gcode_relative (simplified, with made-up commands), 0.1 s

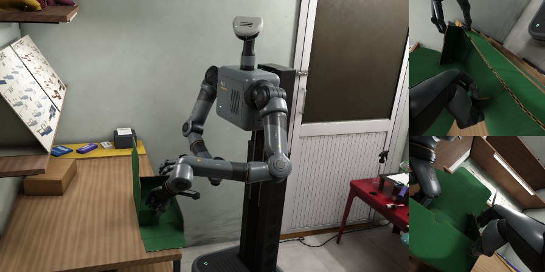R 438 56 88, 77 -18 -62, 60 -14 79, 58, tips 17 15 126, 27 88 127, 6 93 125, -17 94 121. L 572 229 40, 51 5 -86, 6 99 9, 0, tips 18 -29 109, 24 -44 105, 6 -45 63, -14 -43 56. Base. Camera 974 1405 807, -43 -84 -34, -89 45 4

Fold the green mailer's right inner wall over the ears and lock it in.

T1 G91 G1 X1.5 Y2.7 Z-1.3 A0.4 B2.7 C0.9 S58.5
T1 M100 (thumb) -0.3 -5.3 -0.3
T1 M100 (index) 0.2 1.8 -0.3
T1 M100 (middle) 0.0 0.9 0.0
T1 M100 (ring) 0.0 -1.3 0.0
